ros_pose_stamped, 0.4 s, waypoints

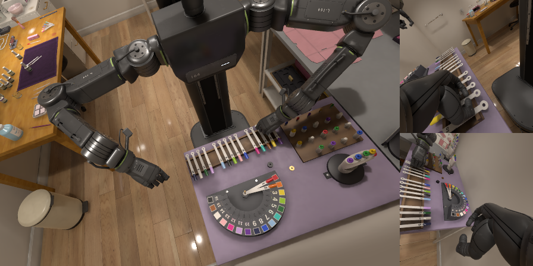R 425 -293 214, 0 0 -100, 67 74 0, 10, tips 15 23 91, 15 56 91, 5 37 62, -8 34 55, -18 32 50. L 304 136 21, -17 0 -99, -4 100 0, 0, tips 15 -29 91, 16 -47 92, 6 -36 60, -8 -34 53, -18 -33 48. Base. Camera 684 -107 809, -51 -2 -86, 30 93 -20
right_pose: {position: {x: 0.4248, y: -0.2929, z: 0.2143}, orientation: {x: -0.361, y: -0.933, z: 0.002, w: 0.000}}
right_gripper: {position: 0.0104}
right_thumb: {thumb_x: 0.0145, thumb_y: 0.0233, thumb_z: 0.0907}
right_index: {index_x: 0.0147, index_y: 0.0558, index_z: 0.0911}
right_middle: {middle_x: 0.0054, middle_y: 0.0367, middle_z: 0.0624}
right_ring: {ring_x: -0.0083, ring_y: 0.0337, ring_z: 0.0554}
right_little: {little_x: -0.0178, little_y: 0.0324, little_z: 0.0501}
left_pose: {position: {x: 0.3041, y: 0.1361, z: 0.0205}, orientation: {x: 0.019, y: -0.996, z: -0.001, w: 0.086}}
left_gripper: {position: 0.0000}
left_thumb: {thumb_x: 0.0145, thumb_y: -0.0290, thumb_z: 0.0906}
left_index: {index_x: 0.0159, index_y: -0.0467, index_z: 0.0921}
left_middle: {middle_x: 0.0056, middle_y: -0.0365, middle_z: 0.0601}
left_ring: {ring_x: -0.0080, ring_y: -0.0337, ring_z: 0.0533}
left_little: {little_x: -0.0177, little_y: -0.0333, little_z: 0.0479}
base: {forward: 0.0000, left: 0.0000, turn_left: 0.000}

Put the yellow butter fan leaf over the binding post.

right_pose: {position: {x: 0.4253, y: -0.2930, z: 0.2139}, orientation: {x: -0.361, y: -0.932, z: -0.001, w: -0.002}}
right_gripper: {position: 0.0105}
right_thumb: {thumb_x: 0.0147, thumb_y: 0.0233, thumb_z: 0.0906}
right_index: {index_x: 0.0146, index_y: 0.0559, index_z: 0.0912}
right_middle: {middle_x: 0.0047, middle_y: 0.0368, middle_z: 0.0622}
right_ring: {ring_x: -0.0084, ring_y: 0.0342, ring_z: 0.0553}
right_little: {little_x: -0.0181, little_y: 0.0325, little_z: 0.0504}
left_pose: {position: {x: 0.3041, y: 0.1361, z: 0.0265}, orientation: {x: 0.019, y: -0.996, z: -0.001, w: 0.086}}
left_gripper: {position: 0.0005}
left_thumb: {thumb_x: 0.0152, thumb_y: -0.0319, thumb_z: 0.0896}
left_index: {index_x: 0.0164, index_y: -0.0440, index_z: 0.0909}
left_middle: {middle_x: 0.0056, middle_y: -0.0364, middle_z: 0.0591}
left_ring: {ring_x: -0.0081, ring_y: -0.0338, ring_z: 0.0533}
left_little: {little_x: -0.0176, little_y: -0.0333, little_z: 0.0477}
base: {forward: 0.0001, left: -0.0006, turn_left: 0.000}
